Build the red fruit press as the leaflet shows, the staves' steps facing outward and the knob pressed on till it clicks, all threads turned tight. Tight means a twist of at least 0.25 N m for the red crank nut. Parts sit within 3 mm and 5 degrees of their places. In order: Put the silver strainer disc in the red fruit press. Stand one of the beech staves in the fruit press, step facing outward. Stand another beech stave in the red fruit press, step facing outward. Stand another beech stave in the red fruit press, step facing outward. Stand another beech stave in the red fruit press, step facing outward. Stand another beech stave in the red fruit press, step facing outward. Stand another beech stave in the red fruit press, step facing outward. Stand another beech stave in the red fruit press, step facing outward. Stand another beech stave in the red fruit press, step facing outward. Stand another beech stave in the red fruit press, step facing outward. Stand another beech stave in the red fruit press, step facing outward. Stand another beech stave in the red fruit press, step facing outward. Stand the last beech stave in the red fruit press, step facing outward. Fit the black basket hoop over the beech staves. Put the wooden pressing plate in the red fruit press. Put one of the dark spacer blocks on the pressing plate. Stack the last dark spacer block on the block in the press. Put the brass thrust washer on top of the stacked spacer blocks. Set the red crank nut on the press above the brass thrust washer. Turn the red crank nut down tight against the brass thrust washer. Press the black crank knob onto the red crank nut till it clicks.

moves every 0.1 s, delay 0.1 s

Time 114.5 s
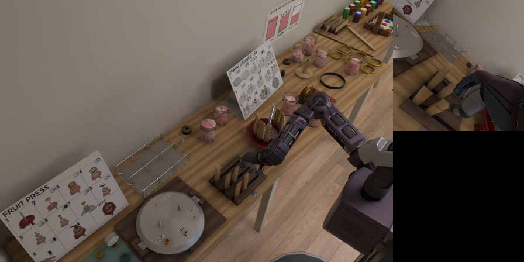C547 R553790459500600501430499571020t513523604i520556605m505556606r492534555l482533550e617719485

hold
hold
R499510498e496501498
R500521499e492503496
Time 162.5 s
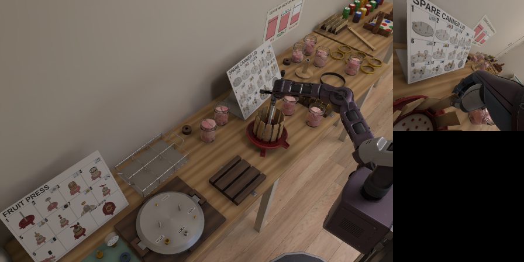C547 R596781557500600500527500596004t513532605i520548605m505548605r492535552l482534547e643721494

R503504492500504500500
R503503493
hold
hold
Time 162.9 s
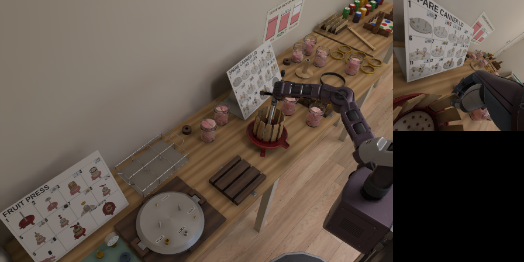C547 R596782555500600500530500595004t513532605i520548605m505548605r492535552l482534547e644721494

hold
R500499499
R499500499500499500500
R499502499
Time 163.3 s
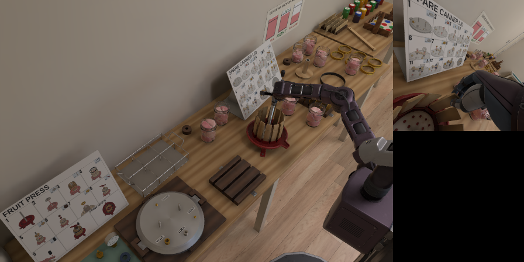C547 R597782555500600500530500595004t513532605i520548605m505548605r492535552l482534547e644721494

R500503499
R500504499
R500506499
R499508498500500499500
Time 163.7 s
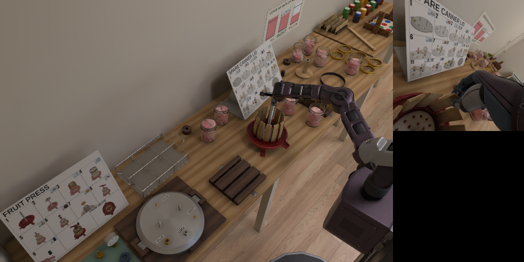C547 R596783555500600500529500596004t513532605i520548605m505548605r492535552l482534547e644722494

R498510498500500498500
R497510499501500497500
R497510499
R499506499500500498500
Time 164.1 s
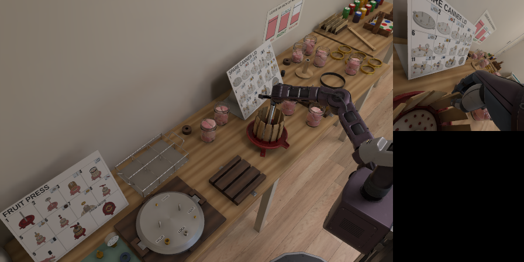C547 R596787555502600500529500596004t513532605i520548605m505548605r492535552l482534547e641724494

hold
R499505499
hold
hold
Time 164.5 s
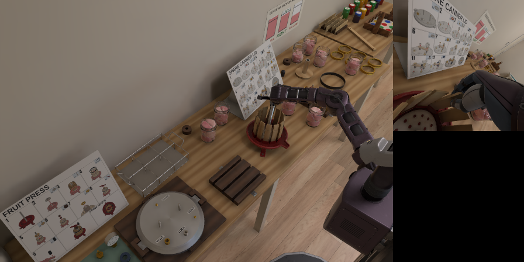C547 R596788555504600501529498596003t513531605i520547605m505547604r492535552l482534547e640724494

R499497499
R499491499
R500491500
hold
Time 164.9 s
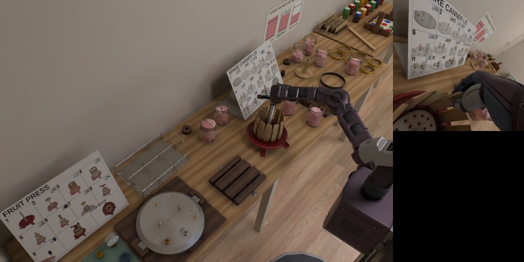C547 R595787555504600500529499596004t513531605i520548605m505548605r492535552l482534547e640724494

hold
hold
hold
R503499499500502500500
R505500499500504500500
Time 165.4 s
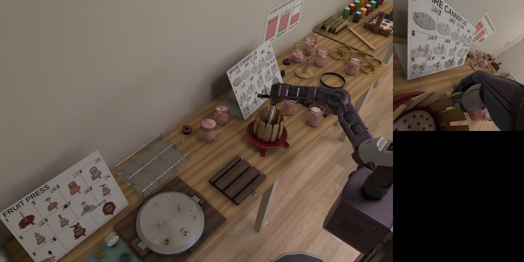C547 R595785555504600500529499596004t513531605i520548605m505548605r492535552l482534547e641723494

R505501499
R502502499
R500502499
R500502499
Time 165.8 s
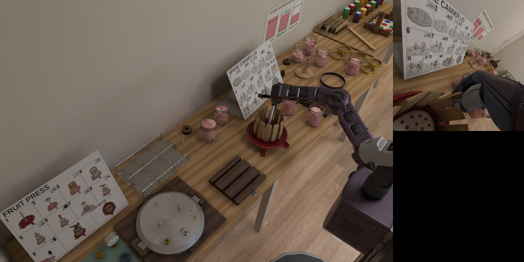C547 R597786555504600500533499595004t513531605i520548605m505548605r492535552l482534547e641724494

R500503498
R500504498
R500504499
hold
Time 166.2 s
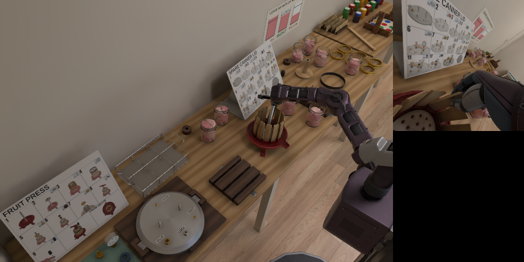C547 R597788555504600500533499595004t513531605i520547605m505547605r492535552l482534547e641724494

hold
hold
R500496499
R500491499
R499491499
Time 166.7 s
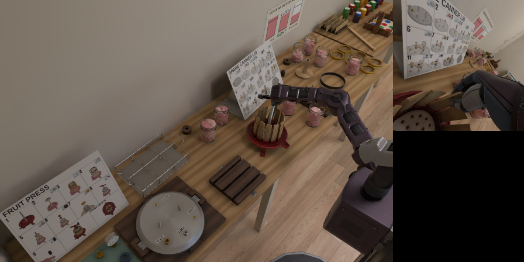C547 R597787555504600500532499595004t513531605i520548605m505548605r492535552l482534547e641725494

hold
hold
hold
R501500499
R502501499
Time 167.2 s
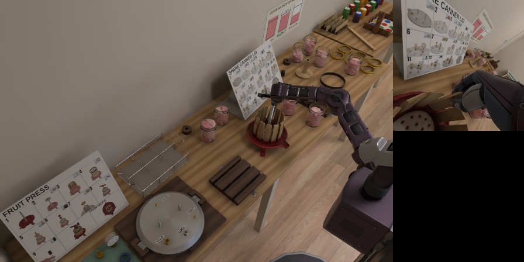C547 R597785555504600500532499595004t513531605i520548605m505548605r492535552l482534547e641724494

R502503499
R501505499
R501506499
R500506499
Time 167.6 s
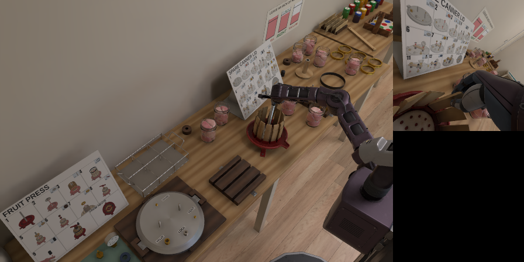C547 R597787556504600500532499595004t513531605i520548605m505548605r492535552l482534547e641724494

hold
R500501498
hold
hold
hold
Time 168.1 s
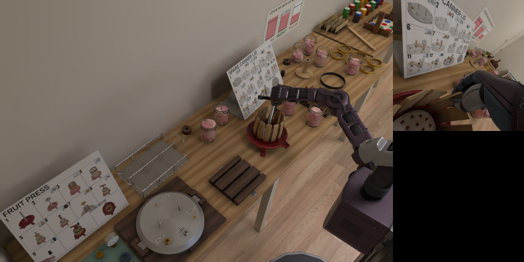C547 R597789556504600500532499595004t513531605i520548605m505548605r492535552l482534547e641725494

R499502499497501500500
R497505499494501499500
R495506500492501499500
R495506500492501498500
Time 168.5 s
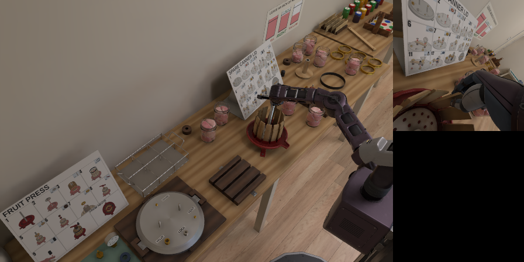C547 R596790555505600494533504594004t513531605i520547605m505548605r492535552l482534547e639727494

R496506499492500499500
R497506498493500499500
R498503498495500499500
R499502498
